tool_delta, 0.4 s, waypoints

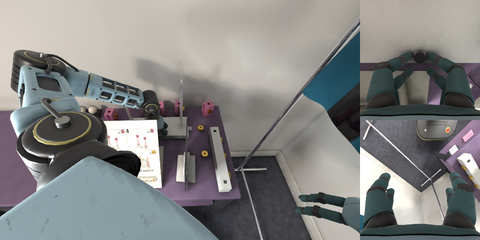R 351 430 27, 0 100 0, -72 0 69, 112, tips 19 -66 131, 19 66 131, -19 66 131, -19 -66 131. L -113 631 409, 0 100 1, 100 0 2, 30, tips 19 23 131, 19 -24 131, -19 -23 131, -19 23 131. Base. Head 44 52. Camera 1416, 0 79 62, 100 0 0

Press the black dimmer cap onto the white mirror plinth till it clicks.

R500501500500500500500 L499499504500499500476t500494500i500505500m500509500r500491500 B500500500 E499500
